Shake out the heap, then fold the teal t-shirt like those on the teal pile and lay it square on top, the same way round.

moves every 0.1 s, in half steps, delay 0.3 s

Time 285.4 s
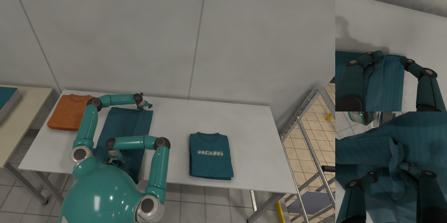C548 R428824425500600500406500534032t500475645i512524647m488524647e500752413 L466816545518587546598483493036t500527645i512474647m488474647e396744479

R506500499t500505500i500495500m500495500
R506500499t500505500i500495500m500495500
R507500500t500505500i500495500m500495500
R506500499499500502500t500505500i500495500m500495500
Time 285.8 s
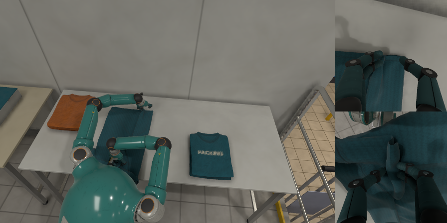C548 R429824425500600500406500534021t500480645i512519647m488519647e501752413 L466816545518587546598483493036t500527645i512474647m488474647e396744479

R506500499t500505500i500495500m500495500
Rt500505500i500494500m500495500
Rt500505500i500494500m500494500
Rt500505500i500494500m500494500
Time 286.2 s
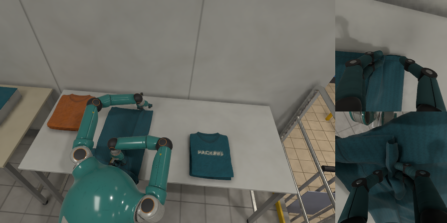C548 R430824425500600500406500533010t500486645i512514647m488514647e503752413 L466816545518587546598483493036t500527645i512474647m488474647e396744479

Rt500505500i500494500m500494500
Rt500506499i500493499m500493499
Rt500506499i500492499m500493499
Rt500502499m500493499
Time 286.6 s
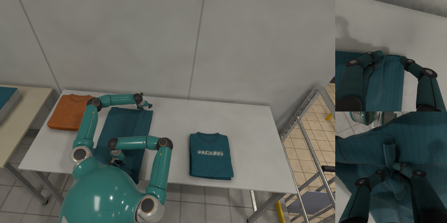C548 R430824424500600500406500533001t500490646i512509648m488509647e503752413 L466816545518587546598483493036t500527645i512474647m488474647e396744479

Rt500509496i500492496m500493497
Rt500521489i500483491m500484492
Rt500531481i500476486m500477487
Rt500533479i500475485m500476485
Rt500532480i500475486m500476486
hold
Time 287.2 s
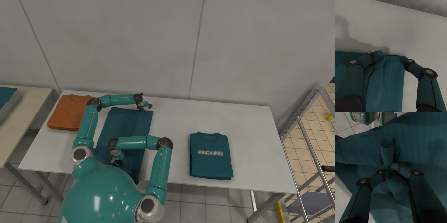C548 R431824425500600500406500533000t500492646i512504647m488505647e503752413 L466816545518587546598483493036t500527645i512474647m488474647e396744479

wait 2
R507490500
R516478499
R523468499
R527462500
R532462501501500498500
R534464500
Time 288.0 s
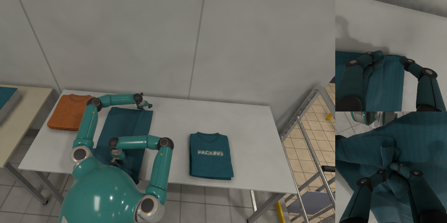C548 R433821424500600500406500534000t500492646i512504647m488505647e506749412 L466816545518587546598483493036t500527645i512474647m488474647e396744479

R537466500
R540470502
R542472503
R543476502
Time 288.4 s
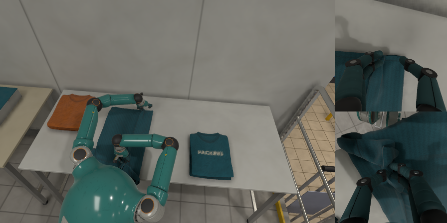C548 R440812425500600501406500533000t500492646i512504647m488504647e514745409 L466816545518587546598483493036t500527645i512474647m488474647e396744479

R546480501498502499500e541488481
R547482500e539486477
R547486500
R547488500
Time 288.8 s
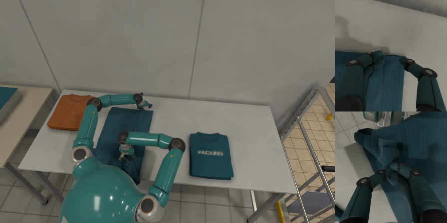C548 R450807425500600501406500533000t500492646i512504647m488504647e522742404 L466816545518587546598483493036t500527645i512474647m488474647e396744479

R541490498
R530496497
R516498499
hold
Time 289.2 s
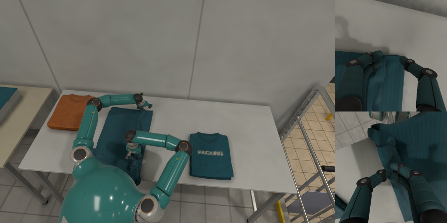C548 R460803425500600501406500534000t500492646i512504647m488504647e531741399 L466816545518587546598483493036t500527645i512474647m488474647e396744479

hold
hold
hold
hold
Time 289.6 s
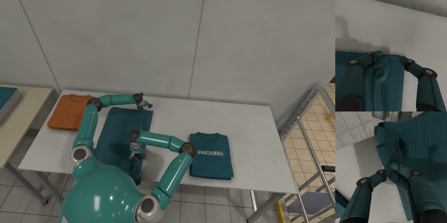C548 R463803424501600500406500534000t500492646i512504647m488504647e532741398 L466816545518587546598483493036t500527645i512474647m488474647e396744479

hold
hold
hold
R502498501499498502500
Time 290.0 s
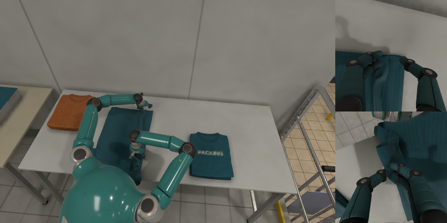C548 R463803424501600500406501534000t500492646i512504647m488504647e532741398 L466816545518587546598483493036t500527645i512474647m488474647e396744479

R507492500499496502500
R513484502500494500500
R519476501500490500500
R526472502499486502500
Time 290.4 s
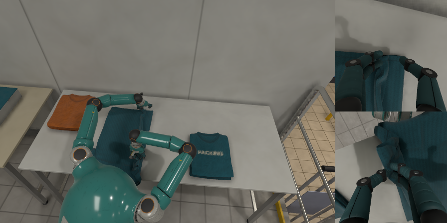C548 R464802425500600500406500533000t500492646i512504647m488504647e533741398 L466816545518587546598483493036t500527645i512474647m488474647e396744479

R533476502499484502500
R535482503500484500500
R536488501498482499500
R536492501498482499500
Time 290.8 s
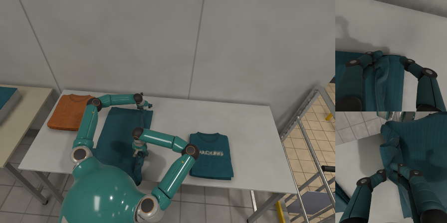C548 R469797425499600500403499523000t500492646i512504647m488504647e537740394 L466816545518587546598483493036t500527645i512474647m488474647e396744479

R532496501500484500500
R526498502500488500500
R514498501
hold
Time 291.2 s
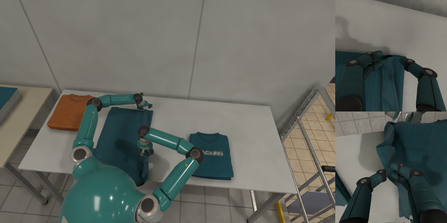C548 R477795425500600500401500511000t500492646i512504647m488504647e542741390 L466816545518587546598483493036t500527645i512474647m488474647e396744479

R500500500
hold
hold
hold
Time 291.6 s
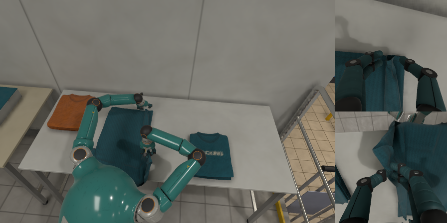C548 R479795425500600500400500508000t500492646i512504647m488504647e543741389 L466816545518587546598483493036t500527645i512474647m488474647e396744479

hold
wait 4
R487490498500504500500
R474480498500508500500e480478510
R460474498501514498500
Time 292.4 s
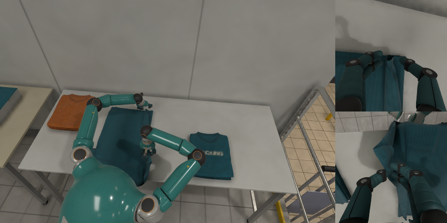C548 R479795425500600500400500508000t500492646i512504647m488504647e543741389 L466816545518587546598483493036t500527645i512474647m488474647e396744479

R451476496501520498500
R445486497500520500500
R444500499502520501500
R443510500502522501500
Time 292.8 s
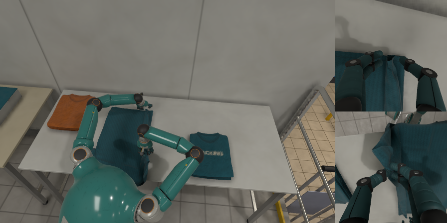C548 R472790425500600500401500516000t500492646i512504647m488504647e537736393 L466816545518587546598484493036t500527645i512474647m488474647e396744479

R440514501500522500500
R443520500500520500500
R447524501500518500500e456496523
R452532502502516501500
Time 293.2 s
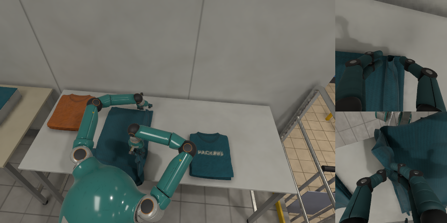C548 R459791425500600500405500532000t500492646i512504647m488504647e527734399 L466816545518587546598484493036t500527645i512474647m488474647e396744479

R454536501502514501500
R464534501500512500500
R474528501500508500500
R487516501502504501500
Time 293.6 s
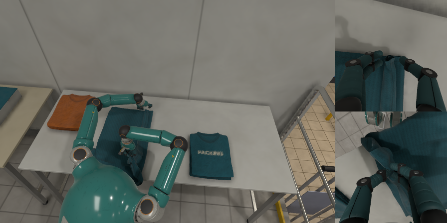C548 R448797425500600500410500545000t500492646i512504647m488504647e518735404 L466816545518587546598484493036t500527645i512474647m488474647e396744479

hold
hold
hold
hold
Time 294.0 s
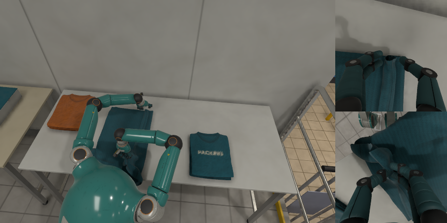C548 R443802425500600500413500549000t500492646i512504647m488504647e515737406 L466816545518587546598484493036t500527645i512474647m488474647e396744479

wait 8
R493508500499500504500
R487516501501500513500
R483524500501500518500
R483530500501500523500
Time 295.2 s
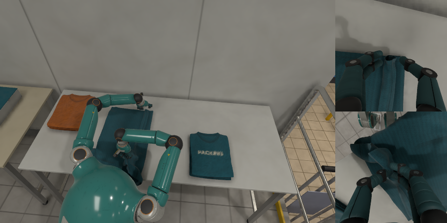C548 R443802425499600500413499549000t500492646i512504647m488504647e515737406 L466816545518587546598483493036t500527645i512474647m488474647e396744479

R487536498501500526500
R490536497503500527500
R494538498503500527500
R497538498501500526500e541546485
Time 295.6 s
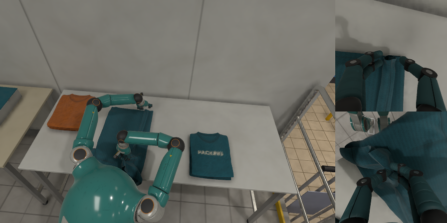C548 R439807425487599501414489549000t500492646i512504647m488504647e519743406 L466816545518587546598483493036t500527645i512474647m488474647e396744479

R504538498501500516500e525534489
R510534497
R512528497
R513520499
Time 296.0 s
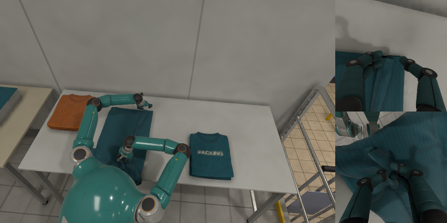C548 R437816425467594502418470549000t500492646i512504647m488505647e529755403 L466816545518587546598483493036t500527645i512474647m488474647e396744479

R508510499
hold
hold
hold
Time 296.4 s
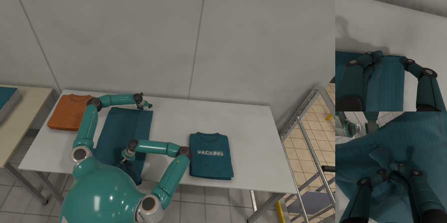C548 R440821425466594503418469549000t500492646i512504647m488505647e531759402 L466816545518587546598483493036t500527645i512474647m488474647e396744479

R499498502t500530480i500476486
R499496502t500521487i500485491m500485491
R499496502t500502496i500502497m500502497
Rt500488500i500514500m500514500
Rt500486500i500516500m500516500
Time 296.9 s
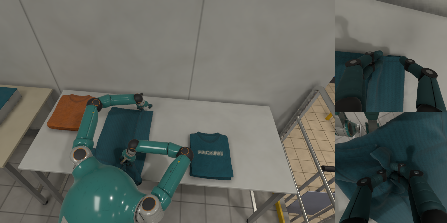C548 R440821425466594503418469549000t500492646i512504647m488505647e531758402 L466816545518587546598484493036t500527645i512474647m488474647e396744479

Rt500485501i500516501m500515501
Rt500494500i500507500m500507500
Rt500499500i500502500m500501500
Ri500499500
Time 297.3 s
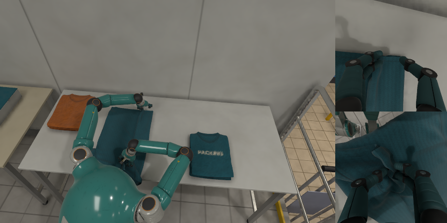C548 R440821425466594503418469549022t500480645i512519646m488519646e531758402 L466816545518587546598484493036t500527645i512474647m488474647e396744479

hold
R500498500
R503486500499498494500
R507472500500494490500
R510462500502490484500
R516460502502488480500
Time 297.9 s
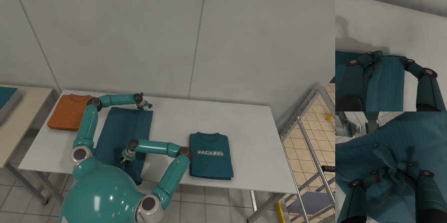C548 R440820425467594503418470549025t500479645i512521646m488520646e530757403 L466816545518587546598484493036t500527645i512474647m488474647e396744479

R518470503501484481500
R520482502500482483500
R525490503500482483500
R526492504500480483500
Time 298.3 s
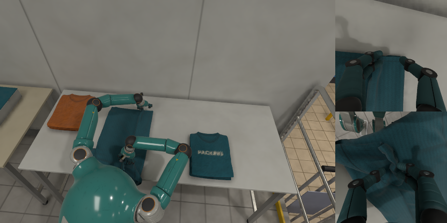C548 R443812425479598502411480541025t500479645i512520646m488520646e527749404 L466816545518587546598483493036t500527645i512474647m488474647e396744479

R528494506502480484500
R530496507501482486500
R528496506499484487500
R522498504500488490500
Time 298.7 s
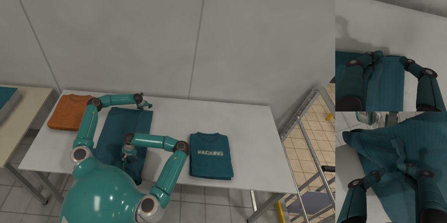C548 R449810425491600500404491528025t500479645i512520646m488520646e525745404 L466816545518587546598484493036t500527645i512474647m488474647e396744479

R510500503502494494500
R503500502
R500500500
hold
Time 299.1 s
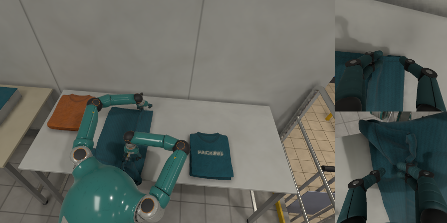C548 R454810426499600499402499518025t500479645i512520646m488520646e525744403 L466816545518587546598484493036t500527645i512474647m488474647e396744479

R500502500497500500500
R506506505494498501500
R515510511489494502500
R521516512483492503500
R521524512479492502500
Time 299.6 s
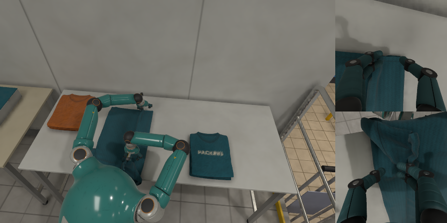C548 R455810427500600499401500517025t500479645i512520646m488520646e525744404 L466816545518587546598483493036t500527645i512474647m488474647e396744479

R517526510477492501500e494526508
R512528504478492504500e491524509
R507534497479494502500
R504536491482498501500
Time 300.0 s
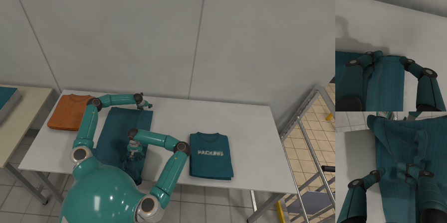C548 R459814429499599485401500511025t500479645i512520646m488520646e525750405 L466816545518587546598484493036t500527645i512474647m488474647e396744479

R502528487484500501500
R499516484487500501500
R498508479493500500500
R497502470
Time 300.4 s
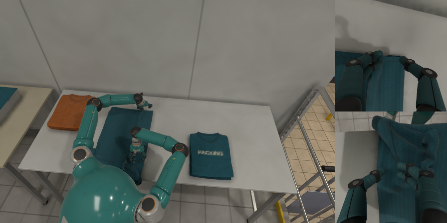C548 R460821428497595470400500508025t500479645i512520646m488520646e524756406 L466816545518587546598483493036t500527645i512474647m488474647e396744479

R496500465
R494500464
R493500463
R493500463
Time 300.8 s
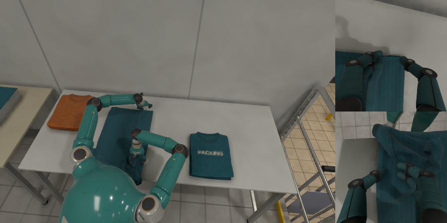C548 R460823422498594466400500508025t500479645i512520646m488520646e525757405 L466816545518587546598483493036t500527645i512474647m488474647e396744479

R494500464
R495500466e505494496
R495500466e505492496
R495500466
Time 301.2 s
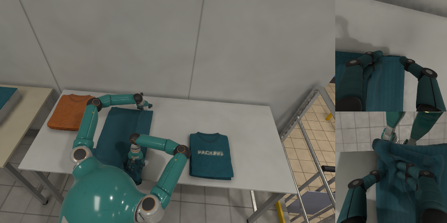C548 R458823414498594466400500508025t500479645i512520646m488520646e527757404 L466816545518587546598483493036t500527645i512474647m488474647e396744479

R495500466
R494500468
R494500474
R497500480
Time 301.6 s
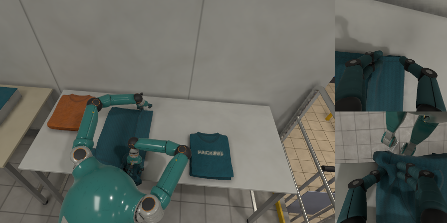C548 R457823407498594466400500508025t500479645i512520646m488520646e528756404 L466816545518587546598483493036t500527645i512474647m488474647e396744479

R498500489
hold
hold
Rm500500501
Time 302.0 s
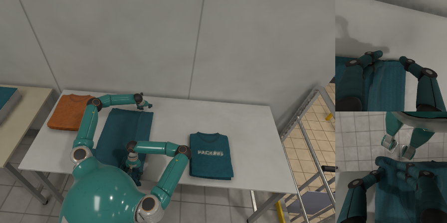C548 R456823402498594466400500508025t500479645i512520646m488520646e529756403 L466816545518587546598483493036t500527645i512474647m488474647e396744479

hold
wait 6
R502476504m500500499 L499478492
R505452511 L499458482
R510444517500504500500 L496448472499502502500
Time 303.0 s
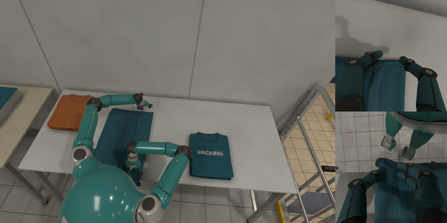C548 R456823401498594466400500508025t500479645i512520646m488520647e529756403 L466816545518587546598483493036t500527645i512474647m488474647e396744479

R516444522503506500500 L495452462495508506500
R531452525508510496500e522462479 L492460453493514510500
R546464529511514495500e535460469 L488472445489518515500
R563470529511516495500 L485480439488520516500
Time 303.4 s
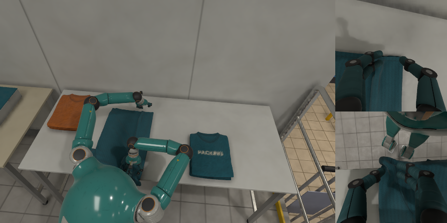C548 R457813404497594466400500509024t500479645i512520646m488520646e530752402 L465807540518587546598484492036t500527645i512474647m488474647e393739478

R575474530511518495500 L483482435488522516500e483474490
R585478530514518495500 L481486431490522517500
R594482531514516495500 L481488427490522517500
R596484531511516495500 L480490426487522518500
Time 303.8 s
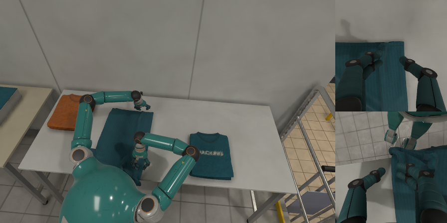C548 R469805410497597474402502520024t500479645i512520646m488520646e537744396 L462802527514592537597493479036t500527645i512474647m488474647e388734476

R597486533512516494500 L480492426487520518500
R591490534512516494500 L482496430488520516500
R587494533512516494500e527494456 L483496431489522515500
R583496536512518494500e521490461 L486498431489524512500
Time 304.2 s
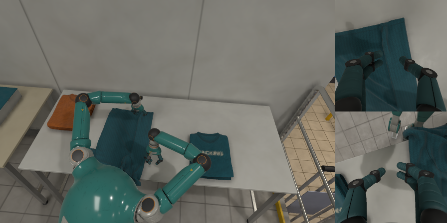C548 R493801418497599485406503535024t500479645i512520646m488520646e552742380 L457799508506596526592505461036t500527645i512474647m488474647e384729474

R577496536511520491500e516496472 L491500431490524507500
R576496538511520488500e511502481 L495500432492524504500
R576498538511520488500e509502484 L499502433492524504500
R576498538511520491500e507502487 L503502431490522503500
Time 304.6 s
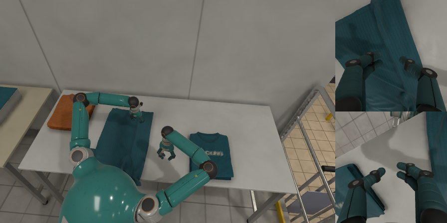C548 R509800425500600493411503546024t500479645i512520646m488520646e556741373 L455798495502598519584509447036t500527645i512474647m488474647e382728473

R578498539511520491500e505500489 L509500427490524503500
R576498538510520490500e503498492 L513500428492524504500
R575498540511520488500 L517500429490524503500
R575500542511520488500 L519504427490524503500e531490498
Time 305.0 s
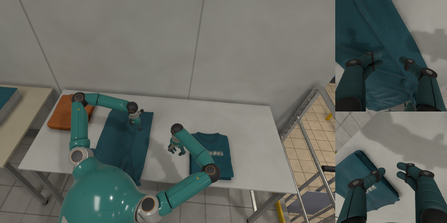C548 R528799435507600501421505561024t500479645i512520646m488520646e559742368 L455799477502599512571507430036t500527645i512474647m488474647e381726472

R575498542511520491500 L520504425490524503500e537488497
R575498542511520491500 L524502426492524504500e541490498
R573500543511520488500 L525504429492524504500e546494499
R559500535510516490500 L521504441493520503500e540494497
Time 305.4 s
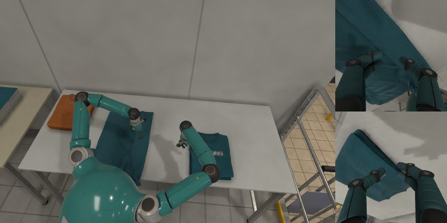C548 R543799443514599506431506572024t500479645i512520646m488520646e559742368 L459799463502600506559504419036t500527645i512474647m488474647e385725472

R543498526507512493500 L516502457494514501500
R522500514 L508502476
R506500505 L503500492497502500500
hold
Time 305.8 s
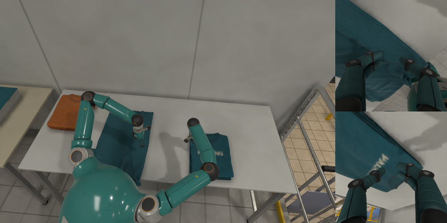C548 R558799451522597510441505581024t500479645i512520646m488520646e557743371 L463800449500600501545501411036t500527645i512474647m488474647e395723471

hold
hold
B500500505
B500499513
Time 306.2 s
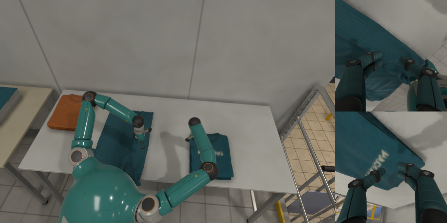C548 R560799452523597511443504582024t500479645i512520646m488520646e557744372 L464800447500600500543500410036t500527645i512474647m488474647e397723471

B500499522
B500498531
B500498540
B500497548
B500497555
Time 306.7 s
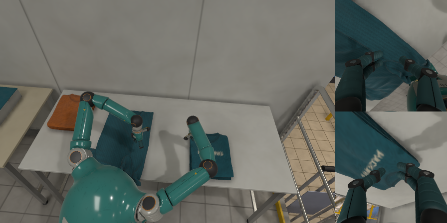C548 R555799458522597512439504579024t500479645i512520646m488520646e556744380 L460800448500600500547500412036t500527645i512474647m488474647e390723468

B500497562
B501497567
B501496571
B500496575
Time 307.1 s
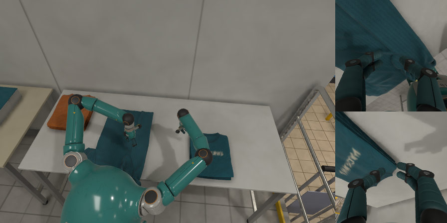C548 R541799473520597515429504570024t500479645i512520646m488520646e552744394 L447800451500600500558500419036t500527645i512474647m488474647e377723463

B500496578
B500496580
B500496580
B500496579
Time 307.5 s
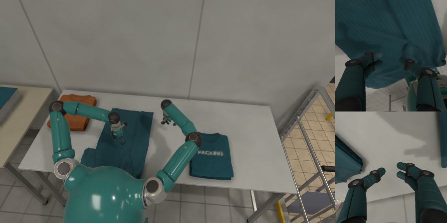C548 R512799494517597518415505553024t500479645i512520646m488520646e541744419 L426800452500600499574500433036t500527645i512474647m488474647e355723448

B501495577
B501495575
B500496571
B500497566
